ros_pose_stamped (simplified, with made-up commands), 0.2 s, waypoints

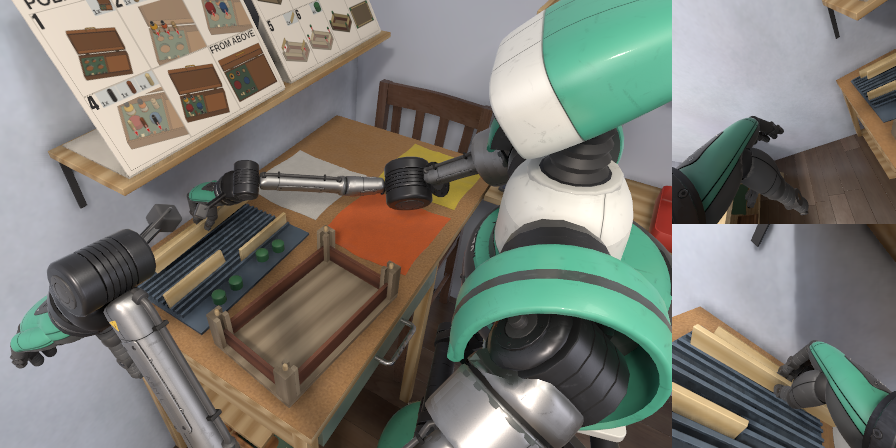R 700 -140 895, 20 -5 -98, 95 -25 21, 3, tips 15 39 125, 22 57 127, 5 57 125, -13 67 121, -27 69 110. L 522 322 1111, 0 0 -100, -100 0 0, 96, tips 15 12 123, 21 -106 124, 4 -106 125, -13 -107 122, -28 -104 102. Base. Camera 146 525 1585, 25 -72 -65, -94 -33 0
right_pose: {position: {x: 0.7001, y: -0.1398, z: 0.8948}, orientation: {x: 0.788, y: 0.607, z: 0.065, w: 0.084}}
right_gripper: {position: 0.0031}
right_thumb: {thumb_x: 0.0154, thumb_y: 0.0389, thumb_z: 0.1248}
right_index: {index_x: 0.0222, index_y: 0.0568, index_z: 0.1272}
right_middle: {middle_x: 0.0046, middle_y: 0.0573, middle_z: 0.1252}
right_ring: {ring_x: -0.0128, ring_y: 0.0667, ring_z: 0.1213}
right_little: {little_x: -0.0274, little_y: 0.0687, little_z: 0.1096}
left_pose: {position: {x: 0.5218, y: 0.3216, z: 1.1109}, orientation: {x: -0.707, y: 0.708, z: 0.000, w: 0.001}}
left_gripper: {position: 0.0960}
left_thumb: {thumb_x: 0.0150, thumb_y: 0.0120, thumb_z: 0.1231}
left_index: {index_x: 0.0211, index_y: -0.1057, index_z: 0.1242}
left_middle: {middle_x: 0.0040, middle_y: -0.1062, middle_z: 0.1253}
left_ring: {ring_x: -0.0126, ring_y: -0.1069, ring_z: 0.1215}
left_little: {little_x: -0.0282, little_y: -0.1044, little_z: 0.1022}
base: {forward: 0.0000, left: 0.0000, turn_left: 0.000}

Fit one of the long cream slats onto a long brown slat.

right_pose: {position: {x: 0.6963, y: -0.1385, z: 0.8959}, orientation: {x: 0.788, y: 0.607, z: 0.065, w: 0.084}}
right_gripper: {position: 0.0000}
right_thumb: {thumb_x: 0.0161, thumb_y: 0.0550, thumb_z: 0.1189}
right_index: {index_x: 0.0212, index_y: 0.0484, index_z: 0.1245}
right_middle: {middle_x: 0.0048, middle_y: 0.0502, middle_z: 0.1218}
right_little: {little_x: -0.0273, little_y: 0.0686, little_z: 0.1095}
left_pose: {position: {x: 0.5218, y: 0.3216, z: 1.1110}, orientation: {x: -0.707, y: 0.708, z: 0.000, w: 0.001}}
base: {forward: 0.0002, left: -0.0001, turn_left: 0.000}
